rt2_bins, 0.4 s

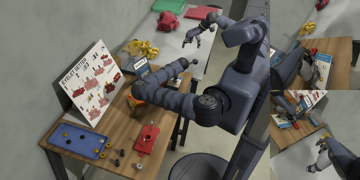R 490 -379 127, 0 0 -100, 75 66 0, 58, tips 15 -3 124, 15 96 125, 6 44 74, -10 41 66, -21 39 59. L 450 -125 24, 0 -1 -100, -90 43 0, 10, tips 18 -29 106, 18 -64 108, 6 -45 63, -10 -43 56, -22 -42 51. Base. Camera -163 919 1004, 49 -56 -67, -75 -66 0

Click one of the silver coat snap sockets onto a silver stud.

0 128 128 128 128 128 128 103 128 128 128 128 128 128 128 128 128 128 128 128 128 128 128 128 130 140 128 128 128 213 127 133 129 127 121 129 128 128 129 128 129 130 128 129 129 128 128 128
